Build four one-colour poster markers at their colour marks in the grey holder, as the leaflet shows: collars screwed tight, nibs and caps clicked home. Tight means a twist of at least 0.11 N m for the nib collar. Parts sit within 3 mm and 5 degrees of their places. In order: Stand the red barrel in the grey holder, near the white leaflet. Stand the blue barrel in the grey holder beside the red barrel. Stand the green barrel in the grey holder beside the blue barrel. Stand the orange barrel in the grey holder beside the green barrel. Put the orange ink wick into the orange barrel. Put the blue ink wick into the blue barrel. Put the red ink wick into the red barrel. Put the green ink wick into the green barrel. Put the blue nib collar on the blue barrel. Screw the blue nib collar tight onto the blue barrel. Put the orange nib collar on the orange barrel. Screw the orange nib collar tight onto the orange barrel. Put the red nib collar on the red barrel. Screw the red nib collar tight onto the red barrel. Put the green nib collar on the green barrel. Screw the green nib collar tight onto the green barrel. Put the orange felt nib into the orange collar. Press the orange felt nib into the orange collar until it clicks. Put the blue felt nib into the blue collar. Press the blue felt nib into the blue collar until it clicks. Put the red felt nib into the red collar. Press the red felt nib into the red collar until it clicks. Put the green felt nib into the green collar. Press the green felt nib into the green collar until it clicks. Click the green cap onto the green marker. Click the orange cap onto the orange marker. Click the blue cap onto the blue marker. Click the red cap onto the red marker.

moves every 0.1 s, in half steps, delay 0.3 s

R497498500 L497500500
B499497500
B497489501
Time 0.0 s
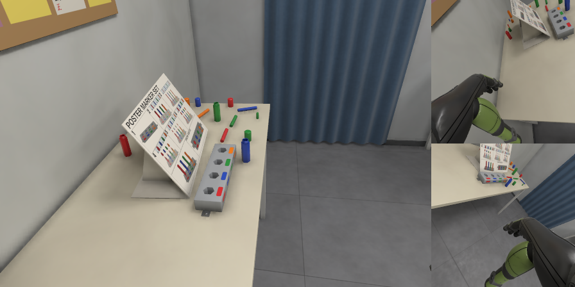C532 R571587294500600500475500597096t515488623i521606624m504606625r487607622l472604602e600567205 L407574300500600500524500403096t515512623i521394624m504394625r487393622l472396602e363561229

L502498499 B494478502
B490467504
B487459504
B485451505
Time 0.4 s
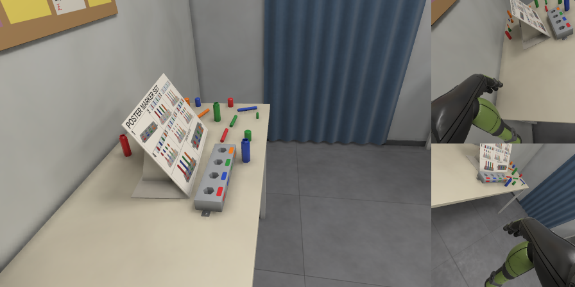C532 R573586295501600500475500597096t515488623i521606624m504606625r487607622l472604602e602567205 L409575300501600500525500403096t515512623i521394624m504394625r487393622l472396602e365561229

B484445506
B484443506
B483441506
B483442506
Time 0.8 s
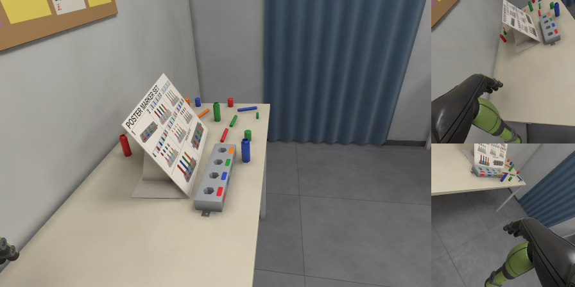C532 R592587295500600500474500596096t515488623i521606624m504606625r487607622l472604602e620567206 L428574298500600500526500403096t515512623i521394624m504394625r487393622l472396602e383561227

B484445506
B485450505
B487458504
B490466503
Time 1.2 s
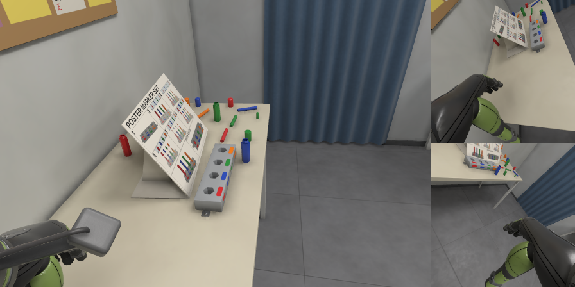C532 R618587297500600500472500596096t515488623i521606624m504606625r487607622l472604602e646567208 L454574296500600500528500404096t515512623i521394624m504394625r487393622l472396602e408561225

B493475502
B496487501
B500495501
B505495501
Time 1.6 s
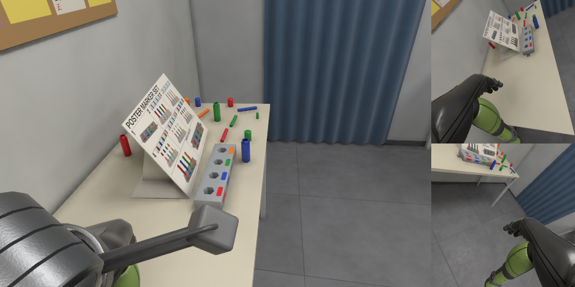C532 R635587298500600500471500596096t515488623i521606624m504606625r487607622l472604602e666566210 L471574295500600500529500404096t515512623i521394624m504394625r487393622l472396602e428561223

B510489502
B516482503
B522474504
B526468504
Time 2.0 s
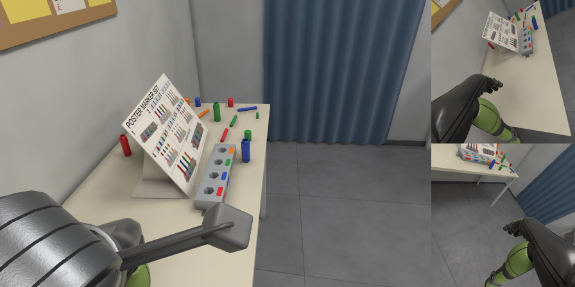C532 R636586300501600501470500596096t515488623i521606624m504606625r487607622l472604602e671567213 L472574297501600500529500404096t515512623i521394624m504394625r487393622l472396602e433561225

B530464505
B535459506
B538456507
R500500503 B541453507
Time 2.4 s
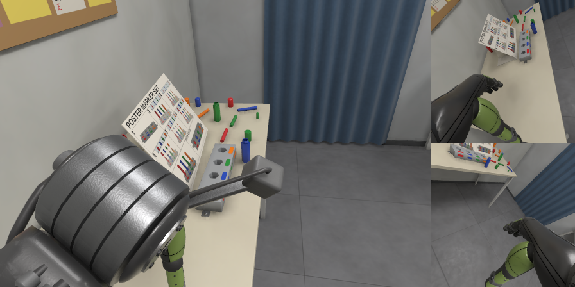C532 R645587316500600500469500595096t515488623i521606624m504606625r487607622l472604602e680567230 L481574311500600500531500405096t515512623i521394624m504394625r487393622l472396602e442561239

B544449507
B544448508
B545447508
B545448508
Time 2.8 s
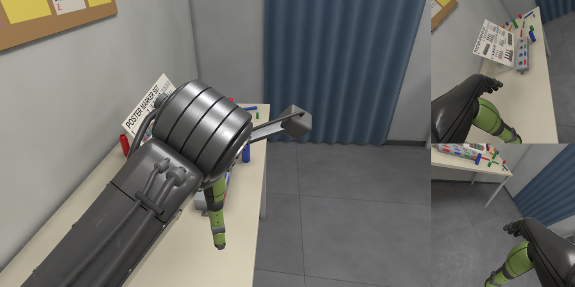C532 R655587338500600500467500595096t515488623i521606624m504606625r487607622l472604602e690567249 L491574330500600500532500405096t515512623i521394624m504394625r487393622l472396602e451561254

B545449508
B543451507
B540453507
B537456506
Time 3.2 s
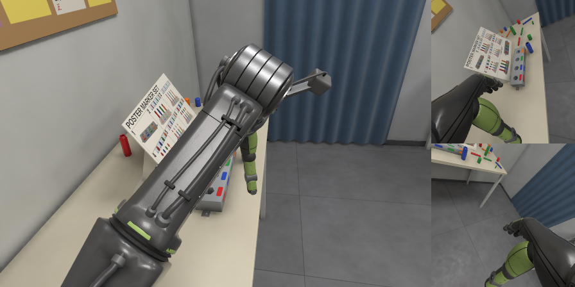C532 R668587367500600500465500594096t515488623i521606624m504606625r487607622l472604602e704567278 L504574355500600500535500406096t515512623i521394624m504394625r487393622l472396602e466561277

B534460506
B530465505
B525471504
B520476503
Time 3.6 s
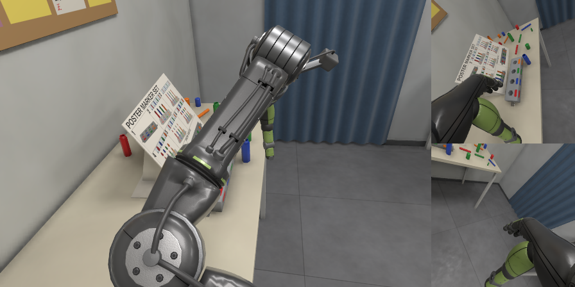C532 R678587392500600500463500593096t515488623i521606624m504606625r487607622l472604602e716567305 L515574377500600500537500407096t515512623i521394624m504394625r487393622l472396602e478561299

B515483503
B509490502
B504496501
B505499500
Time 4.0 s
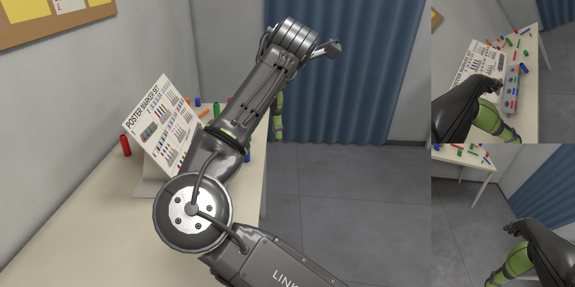C532 R684587408500600500462500593096t515488623i521606624m504606625r487607622l472604602e724567322 L521575391500600500538500407096t515512623i521394624m504394625r487393622l472396602e486561313

B513499501
B523498503
B532497504
B541497504
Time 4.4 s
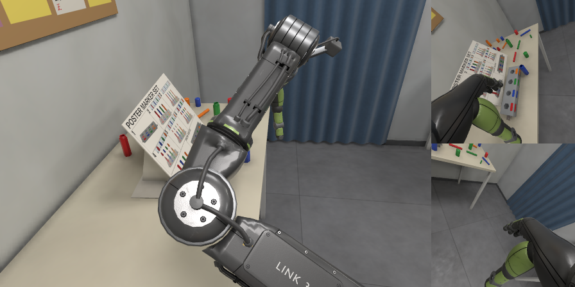C532 R684586410500600501462499592096t515488623i521606624m504606625r487607622l472604602e725567326 L521574392500600500538500407096t515512623i521394624m504394625r487393622l472396602e487561316

B548496505
B554496506
B558496507
B562495507
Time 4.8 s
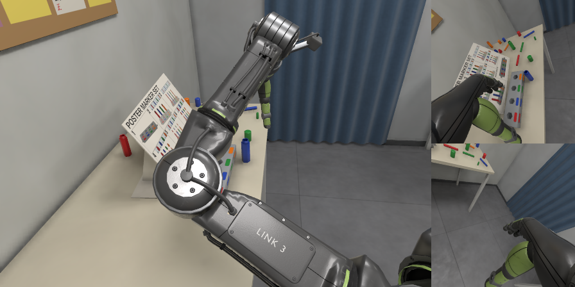C532 R678587427500600500461500592096t515488623i521606624m504606625r487607622l472604602e721567341 L515574407500600500539500408096t515512623i521394624m504394625r487393622l472396602e483561328

B565495507
B566495507
B565495507
B563495507
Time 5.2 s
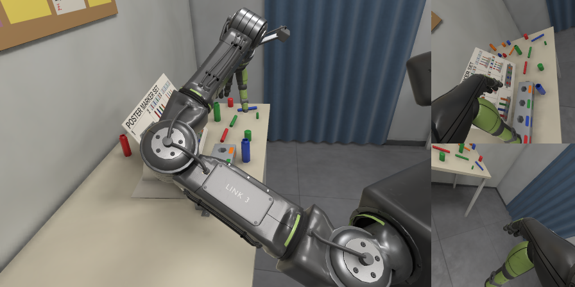C532 R667587453500600501459500591096t515488623i521606624m504606625r487607622l472604602e712567366 L505574429500600500541500409096t515512623i521394624m504394625r487393622l472396602e475561350

B559496506
B553496506
B548496505
B541497505
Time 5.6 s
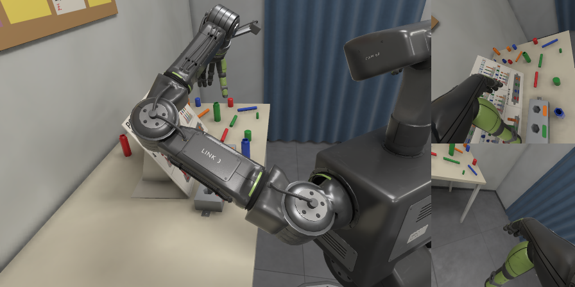C532 R654587482500600500457500590096t515488623i521606624m504606625r487607622l472604602e701567396 L492575455500600500543500410096t515512623i521394624m504394625r487393622l472396602e464561374

B533497504
B524498503
B515499501
hold
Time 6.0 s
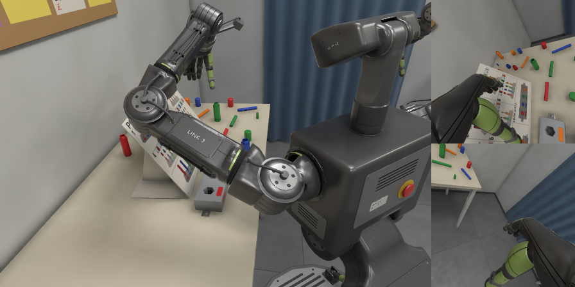C532 R645587502500600500455500590096t515488623i521606624m504606625r487607622l472604602e693567418 L483575472500600500544500410096t515512623i521394624m504394625r487393622l472396602e456561392

hold
hold
hold
hold
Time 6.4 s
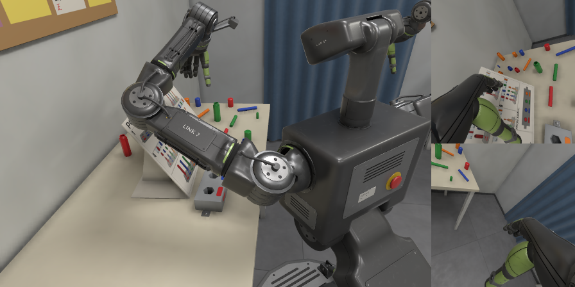C532 R643587506500600500455500589096t515488623i521606624m504606625r487607622l472604602e690567425 L481574477500600500545500411096t515512623i521394624m504394625r487393622l472396602e453561398

hold
hold
hold
hold
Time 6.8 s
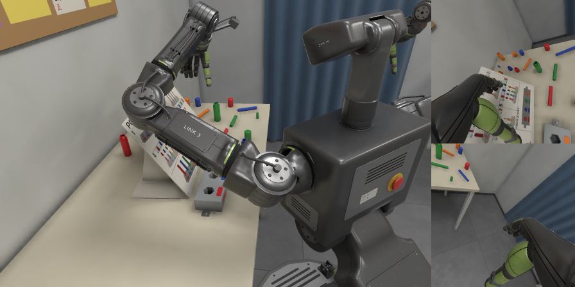C532 R643587506500600500455500589096t515488623i521606624m504606625r487607622l472604602e690567425 L481574476500600500545500410096t515512623i521394624m504394625r487393622l472396602e453561398

Li499500500m500508500r500502501
Li497500500m500530494r500525500l501510505
Li495500500m501553474r501555484l504540505
Li495500500m502552453r502560458l507562484
Lm502531457r502540446l506553457
Lm501510474l503526456
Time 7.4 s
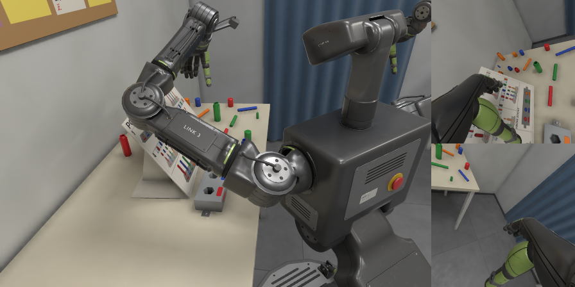C532 R643587506500600500455500589096t515488623i521606624m504606625r487607622l472604602e690567425 L481574476500600500545500410096t515512623i520394624m504405625r487399623l472397603e453561398

Ll500503472
Lr500500495l500500493
Ll501500498
L487496497502498496500t500492502i500514502l501500498
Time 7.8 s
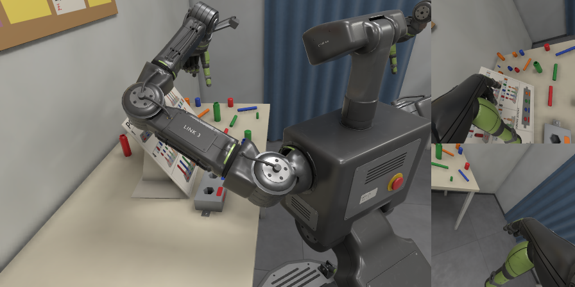C532 R643587506500600500455500589096t515488623i521606624m504606625r487607622l472604602e690567425 L481574476500600500545500411072t515512623i515395624m506456577r490460571l479462570e453561398

L451484491507492489500t500488502i500517502
L418474485512488480500t500488501i500515501
L402472480514486476500t500489500i500511500
L397476479515484474500t500491500i500511500l500500499
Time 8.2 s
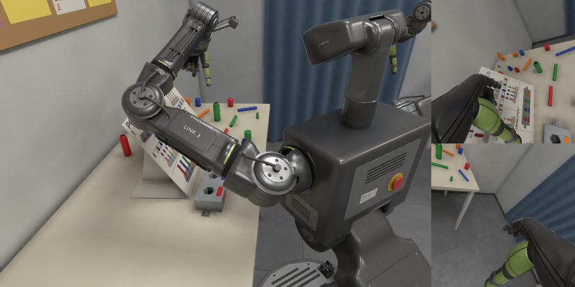C532 R643587506500600500455500589096t515488623i521606624m504606625r487607622l472604602e690567425 L481574476501600500545500411069t515511623i515397624m506456575r490460566l479462562e453561398

L395480478516484476500t500489500i500511500
L397484477518484477500t500490500i500504500e480524451
L396492475518484477500t500491500i500504500e483524454
L394500473520484478500t500502500e483528457
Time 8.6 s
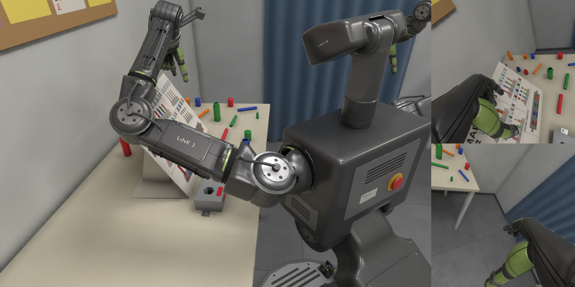C532 R643587506500600500455500589096t515488623i521606624m504606625r487607622l472604602e690567425 L461568473518598511554500416044t515496625i515417626m506456575r490460566l479461560e447566389

L397510474520484478500t500491499i501515498m500500498r500499499l501500499e484532459
L400520474519484479500t500497500i500501500m500500499r501500500l501500500
L404532476520484481500
L405546477523484481500t499499500m500500501r500500501
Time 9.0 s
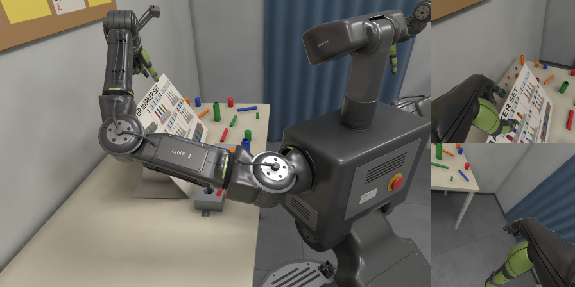C532 R643587506500600500455500589096t515488623i521606624m504606625r487607622l472604602e690567425 L439566469532591527564500423031t515486625i515423626m506456575r490460566l478461560e443572379

L415558480523484481500t500499500
L425568485523484481500
L435580491523484484500
L446588498523484484500
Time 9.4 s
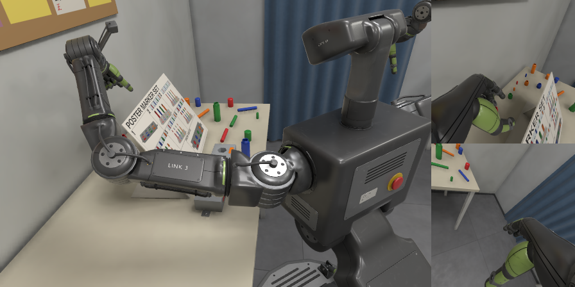C532 R643587506500600500455500589096t515488623i521606624m504606625r487607622l472604602e690567425 L418572465542579544573500431027t515483625i515425626m506456574r490460566l479461560e440581371

L456596503524484482500
L468598508524484485500e504536461
L477600514518488490500e502528477
L484596518510492494500
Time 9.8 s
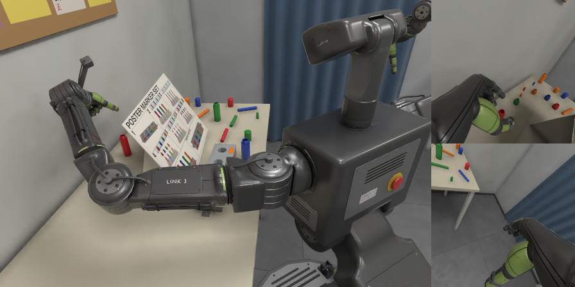C532 R643587506500600500455500589096t515488623i521606624m504606625r487607622l472604602e690567425 L404589464546564562580500440026t515482625i515424626m506456574r490460566l479461560e439592362

L490584522
L495564519
L499534511
hold
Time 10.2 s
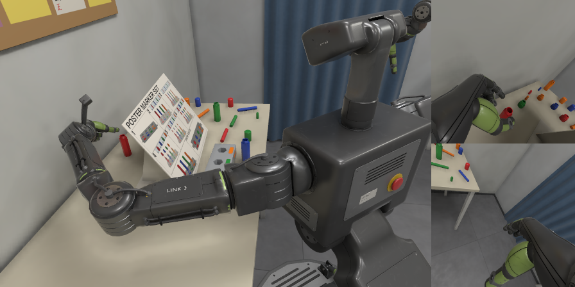C532 R643587506500600500455500589096t515488623i521606624m504606625r487607622l472604602e690567425 L398610467545550574585500448026t515482625i515424626m506456574r490460566l479461560e440599357

hold
hold
hold
L503508513
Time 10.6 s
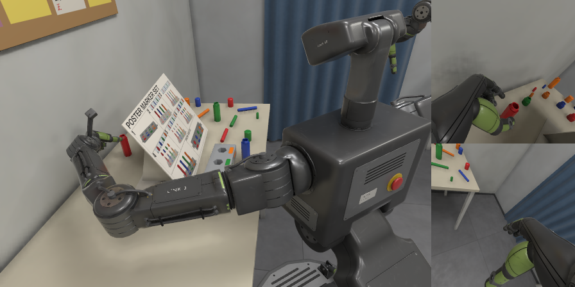C532 R642587506500600500455500589096t515488623i521606624m504606625r487607622l472604602e690567425 L397619469545550574585500448026t515482625i515424626m506456574r490460566l479461560e440602359

L503516526
L504522530500498500500
L506522529t500494500i500506500
L507524528
L508526525t500494500i500506500
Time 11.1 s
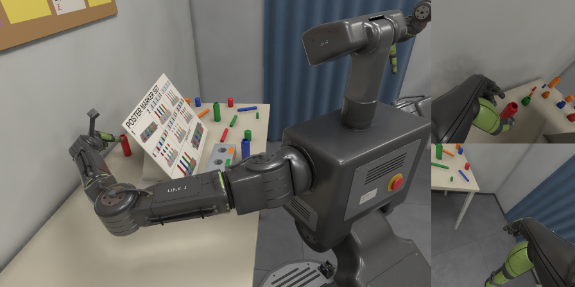C532 R643587506500600500455500589096t515488623i521606624m504606625r487607622l472604602e690567425 L398621472545550574585500448026t515482625i515424626m506456574r490460566l479461560e439603361

L508524519t500495500i500506500
L506518513t500495500i500506500
L504510507t500495500i500506500
Lt500495500i500506500
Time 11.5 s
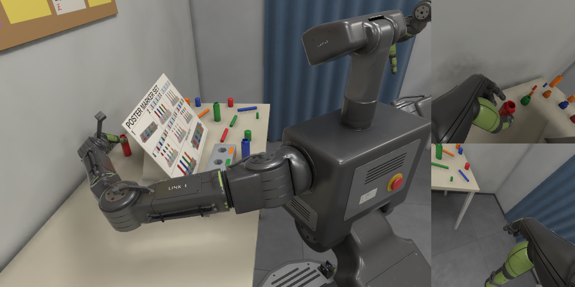C532 R643587506500600500455500589096t515488623i521606624m504606625r487607622l472604602e690567425 L399627478545550574586500449018t515476625i515430626m506456574r490460566l479461560e440605366

Lt500496499i500506499
Lt500489497i501512496m500500497r500500497l500500498
Lt501483494i503517493l500500497
L500500500t501482494m500500497r500500497l501500497
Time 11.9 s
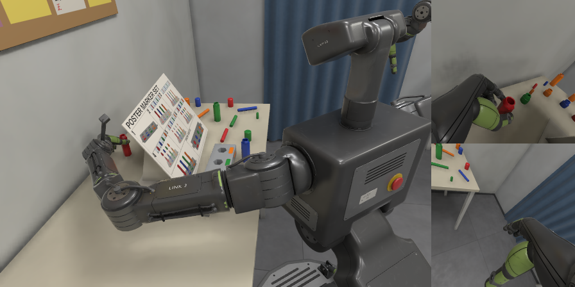C532 R643587506500600500455500589096t515488623i521606624m504606625r487607622l472604602e690567425 L400629480544550575586500449012t516473625i515434626m506456574r490460566l479461560e440606367

Lt501481494i502518494m500500497r500500497l501499497
L499496498i502518495m500500497r500500497
L500480497m500500497l500500498
L502460490t502482495m500500497r500500497l500500498
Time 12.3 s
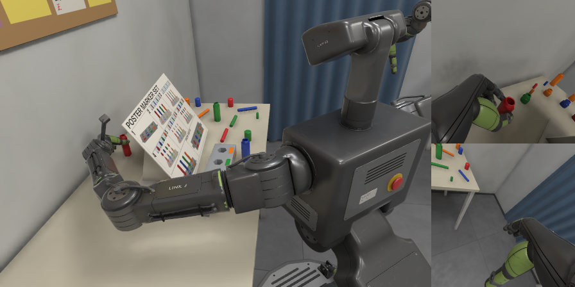C532 R643587506500600500455500589096t515488623i521606624m504606625r487607622l472604602e690567425 L400629480544550574586500449010t515472624i516436625m506456572r490460563l479461557e440606367

L511444467
L520442439500504497500m500500497r500499497l500499498
L524450420502514499500
L526462413500524500500m500500497l500499498
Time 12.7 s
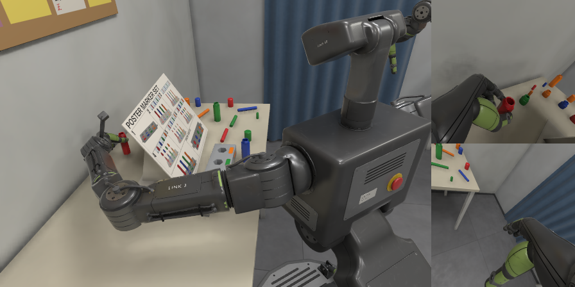C532 R642587506500600500455500589096t515488623i521606624m504606625r487607622l472604602e690567425 L400625479544550575586500449010t515471624i515436626m506456568r490460560l479461554e439605365

L525474411500528500500
L522480411500528500500m500499498r500499499l500499499
L517488423502524499500
L512494443502520499500
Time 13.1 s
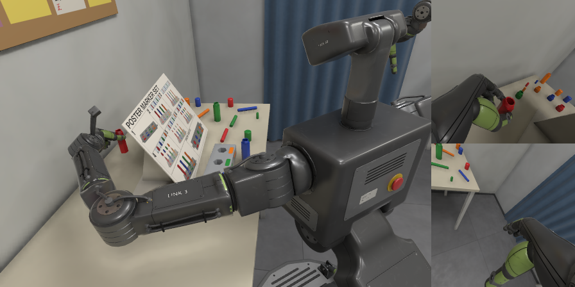C532 R643587506500600500455500589096t515488623i521606624m504606625r487607622l472604602e690567425 L405615463551550570581500442010t515471624i515436626m506456565r490459558l479460552e441600351

L507496468i503519494r499499499
hold
hold
hold
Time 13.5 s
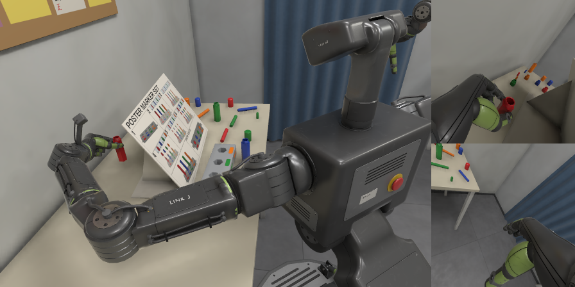C532 R643587506500600500455500589096t515488623i521606624m504606625r487607622l472604602e690567425 L409612445562549561570500429011t515471624i515436626m506455563r490458557l478459551e444597341

hold
hold
R501494502 L498494501e497494500
R500482503e500482500 L498482501e498478501
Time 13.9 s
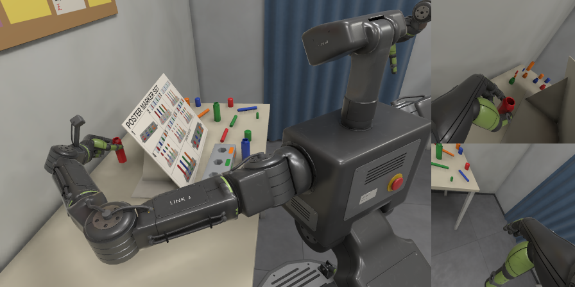C532 R643587506500600500455500589096t515488623i521606624m504606625r487607622l472604602e690567425 L410612444563549560569500428011t515471624i516436626m506455563r490458556l478459551e444597340

R500466503e500466500 L501466502e500464500
R500456503e500458500 L501456502e500458500
R500456500e500458500 L500456500e498458501
R500464500e502460499 L498462501t504482495r500499500e498460501
R498478501e500472500 L500476503e498472501
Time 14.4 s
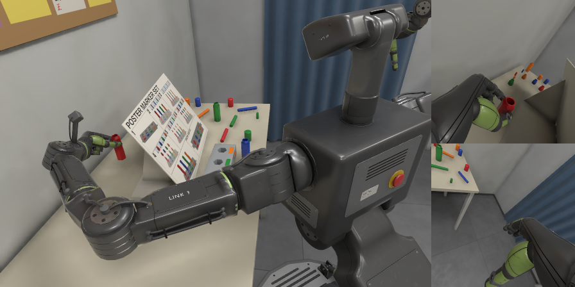C532 R643582506500600501455500589096t515488623i521606624m504606625r487607622l472604602e690563425 L409607444563549560569500428011t515471624i516436626m506455563r490458556l478459551e444592340

R500492503
hold
hold
L500498500
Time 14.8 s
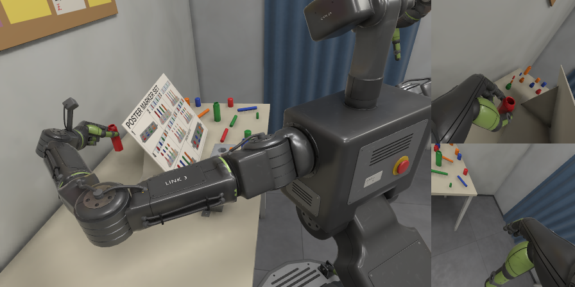C532 R642575506500600500455500589096t515488623i521606624m504606625r487607622l472604602e690554425 L409600444563549560569500428011t516471624i516436626m506455563r490457556l478459551e444584340

hold
B500499501
B500497506
B501494514
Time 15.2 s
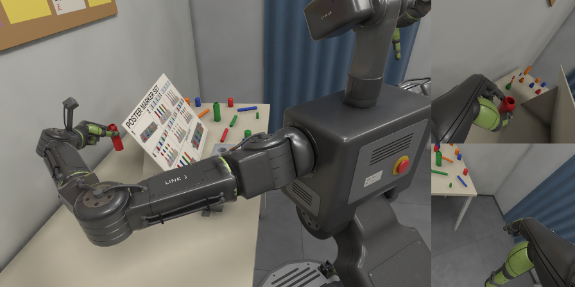C532 R643575506500600500455500589096t515488623i521606624m504606625r487607622l472604602e690555425 L409600444563549560569500428011t516471624i516436626m506455563r490457556l478459551e444584340

B502490523
B502487530
B503484537
B504481544
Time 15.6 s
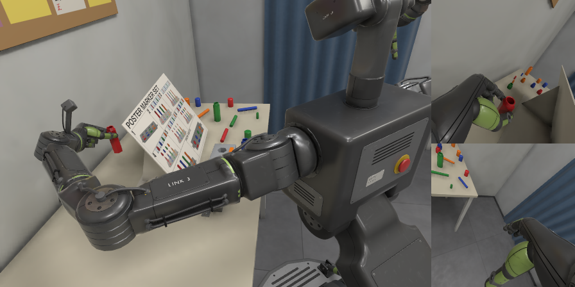C532 R640574509500600501453500588096t515488623i521606624m504606625r487607622l472604602e690555428 L409600440561549562571500430011t516471624i516436626m506455563r490457556l478459551e446584338

B504478550
B505475557
B506472562
Lt501483495i502519493 B506470567
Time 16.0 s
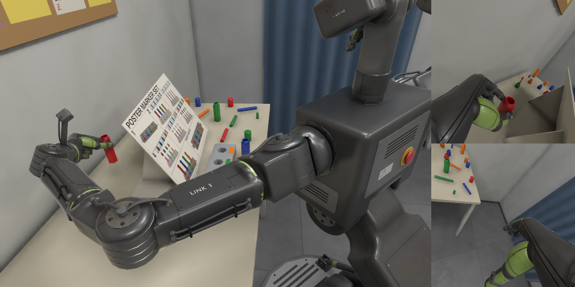C532 R631574521500600501442500582096t515488623i521606624m504606625r487607622l472604602e690555445 L409600425553549569579500439011t516471624i516436626m506455563r490457556l478459551e457584329

B506469572
B507468576
B508466579
B508465581
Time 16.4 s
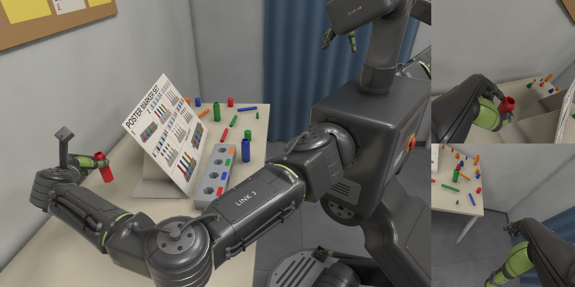C532 R613575538500600501428500569096t515488623i521606624m504606625r487607622l472604602e685555474 L414600401539549578589500455011t516471624i515436626m506455563r490457556l478459551e478584316

B508465581
B508464582
B508464582
B507464582
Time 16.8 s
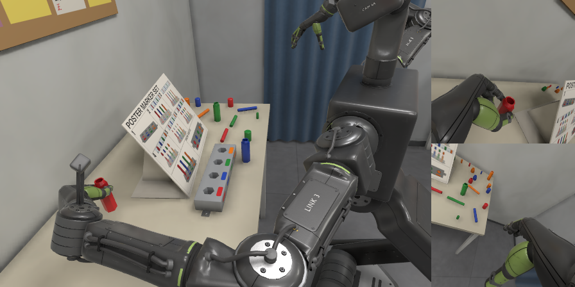C532 R585575554500600500413500549096t515488623i521606624m504606625r487607622l472604602e672555509 L426600373519549585598500478011t516471624i515436626m506455563r490457556l478459551e508584306

B507465579
B508466578
B507468574
B506470570
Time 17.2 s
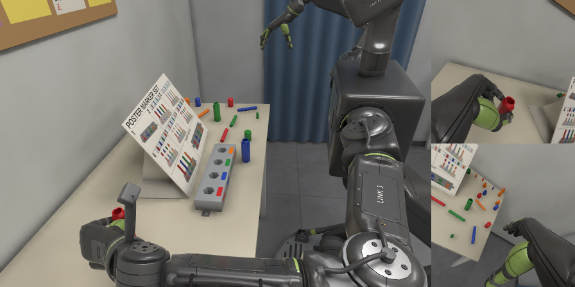C532 R555575563500600500404500526096t515488623i521606624m504606625r487607622l472604602e649555540 L445600348497549587600500503011t516471624i515436626m506455563r490457556l478459551e541584304

B506472565
B506474560
B505475556
B504478549
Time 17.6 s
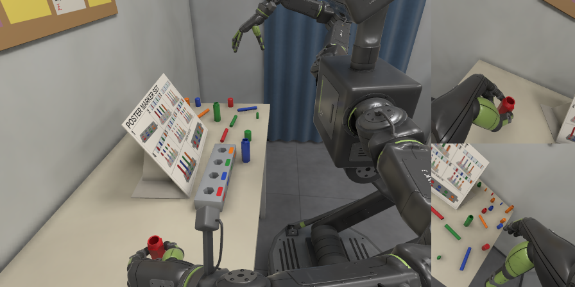C532 R523575564500600500400500502096t515488623i521606624m504606625r487607622l472604602e616555568 L469600329476549584596500527011t516471624i515436626m506455563r490457556l478459551e577584310

Lt500483495 B503482542
B503485534
B502488527
B501491520
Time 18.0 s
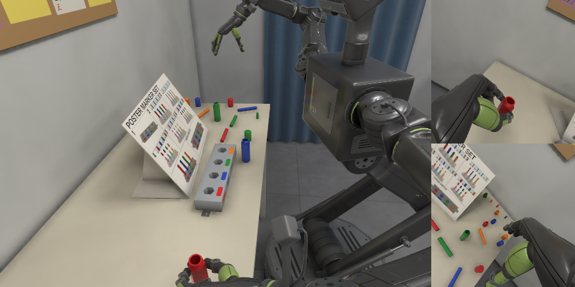C532 R505575561500600500401500488096t515488623i521606624m504606625r487607622l472604602e599555577 L485600321465549580591500541011t516471624i515436626m506455563r490457556l478459551e592584317

B501495512
hold
hold
hold
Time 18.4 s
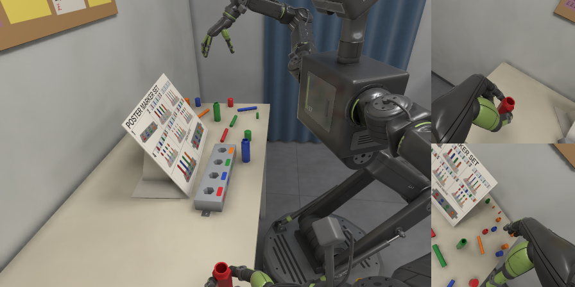C532 R496575558500600500402500481096t515488623i521606624m504606625r487607622l472604602e587555582 L493600317459549577588500547011t515472624i515436626m506455563r490457556l478459551e603584322

hold
hold
L498498507500502500500
L493502529500512500500
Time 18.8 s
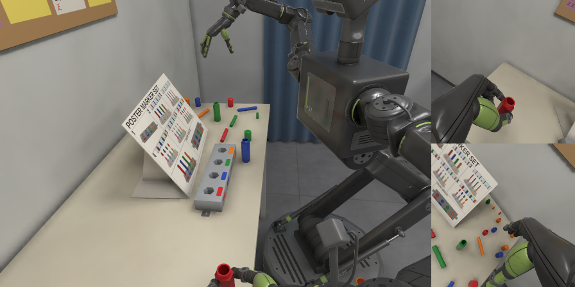C532 R495574558500600500402500480096t515488623i521606624m504606625r487607622l472604602e586555582 L494600316459549577588500548011t515472624i515436626m506455563r490457556l478459551e603584322

L488506554499522498500
L483508574499530498500
L481508584499536498500
L479508588499538498500
